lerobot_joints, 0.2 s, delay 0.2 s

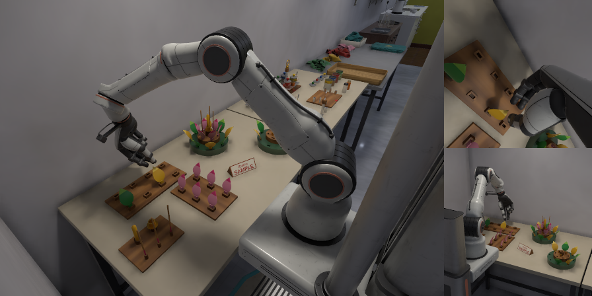R joints -17 41 78 -41 68 -8, 672 114 111, -43 -42 -80, 86 9 -51, 20, tips 21 46 177, 34 87 178, 8 87 178, -14 57 94, -30 55 85. Torso joints 551. Base. Camera -41 508 698, 53 -62 -57, -76 -65 -1
{"j1.pos": -17.1, "j2.pos": 41.3, "j3.pos": 77.7, "j4.pos": -40.6, "j5.pos": 67.9, "j6.pos": -8.4, "grip.pos": 15, "thumb_x.pos": 21.2, "thumb_y.pos": 45.8, "thumb_z.pos": 176.6, "index_x.pos": 33.6, "index_y.pos": 87.4, "index_z.pos": 178.0, "middle_x.pos": 8.5, "middle_y.pos": 87.4, "middle_z.pos": 178.1, "ring_x.pos": -14.0, "ring_y.pos": 57.1, "ring_z.pos": 93.7, "little_x.pos": -30.3, "little_y.pos": 55.4, "little_z.pos": 85.0, "t1.pos": 551.3, "forward.pos": 0.0, "left.pos": 0.0, "turn_left.pos": 0.0}

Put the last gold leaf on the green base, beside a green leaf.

{"j1.pos": -17.6, "j2.pos": 40.2, "j3.pos": 83.7, "j4.pos": -40.2, "j5.pos": 62.7, "j6.pos": -4.4, "grip.pos": 15, "thumb_x.pos": 21.2, "thumb_y.pos": 47.1, "thumb_z.pos": 176.6, "index_x.pos": 33.6, "index_y.pos": 85.9, "index_z.pos": 178.0, "middle_x.pos": 8.5, "middle_y.pos": 85.9, "middle_z.pos": 178.1, "ring_x.pos": -14.1, "ring_y.pos": 57.2, "ring_z.pos": 93.3, "little_x.pos": -30.0, "little_y.pos": 55.5, "little_z.pos": 85.0, "t1.pos": 551.3, "forward.pos": 0.0, "left.pos": 0.0, "turn_left.pos": 0.0}
